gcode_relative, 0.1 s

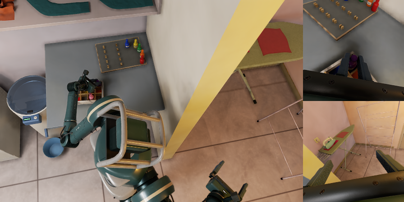R 353 -315 485, 91 24 -33, 24 -97 -5, 110. L 120 562 80, 71 23 -67, 31 -95 0, 20. Base. Camera -42 -220 1433, 27 33 -91, 85 -52 6

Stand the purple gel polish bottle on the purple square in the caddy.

T2 G91 G1 X0.0 Y0.0 Z0.0 A0.0 B0.0 C0.0 S32.1
